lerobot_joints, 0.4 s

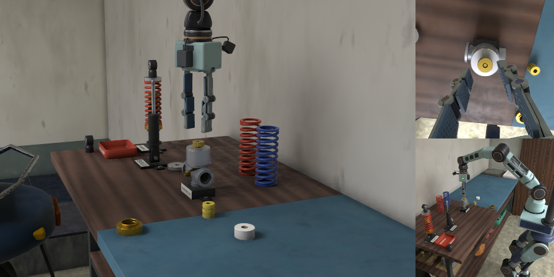R joints -19 45 -33 74 25 68 141, 625 -1 177, 1 0 -100, 40 -92 0, 44. Torso joints 352. Base. Camera 173 -1177 441, 37 90 -24, 93 -37 1
{"j1.pos": -18.8, "j2.pos": 45.0, "j3.pos": -32.5, "j4.pos": 74.0, "j5.pos": 24.6, "j6.pos": 67.5, "j7.pos": 141.4, "grip.pos": 32, "t1.pos": 351.5, "forward.pos": 0.0, "left.pos": 0.0, "turn_left.pos": 0.0}

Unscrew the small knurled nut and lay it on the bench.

{"j1.pos": -21.0, "j2.pos": 47.4, "j3.pos": -36.3, "j4.pos": 75.5, "j5.pos": 28.9, "j6.pos": 65.8, "j7.pos": 160.4, "grip.pos": 32, "t1.pos": 351.5, "forward.pos": 0.0, "left.pos": 0.0, "turn_left.pos": 0.0}
